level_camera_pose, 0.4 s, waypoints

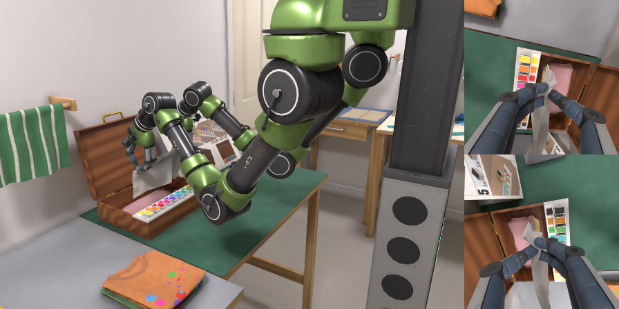R -193 428 1223, -10 99 6, 79 11 -60, 0, tips 0 -14 142, 12 -3 143, -12 -1 144. L -295 429 1064, -9 99 6, -88 -11 46, 0, tips 0 18 143, 12 2 144, -12 1 143. Base. Camera 640, -1 34 94, 100 2 0
R452607556490599506579511440000t500500500i500500500m500500500 L426607516491599506412489546000t500500500i500500500m500500500 B500500500

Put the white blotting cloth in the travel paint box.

R426617573482598511578520440000t500521489i500485490m500484490 L401618533483598512413480545000t500476489i500518489m500516490
